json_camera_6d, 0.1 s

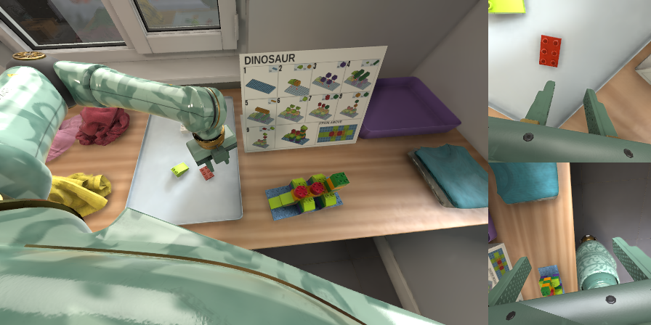R 558 10 166, 0 48 87, 24 85 -47, 110. L -76 3 484, 1 49 87, 85 -46 25, 40. Base. Camera 507, 0 -48 -87
{"right": {"position": [0.558, 0.010, 0.166], "rotation": [0.970, -0.215, 0.116, 0.244, 0.848, -0.470], "gripper": 0.110}, "left": {"position": [-0.076, 0.003, 0.484], "rotation": [-0.525, -0.741, 0.420, 0.851, -0.461, 0.250], "gripper": 0.040}, "base": [0.000, 0.000, 0.000]}

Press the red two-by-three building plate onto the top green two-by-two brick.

{"right": {"position": [0.558, 0.010, 0.166], "rotation": [0.970, -0.216, 0.115, 0.244, 0.848, -0.471], "gripper": 0.110}, "left": {"position": [-0.117, 0.005, 0.503], "rotation": [-0.551, -0.725, 0.413, 0.834, -0.485, 0.263], "gripper": 0.040}, "base": [0.000, 0.000, 0.000]}
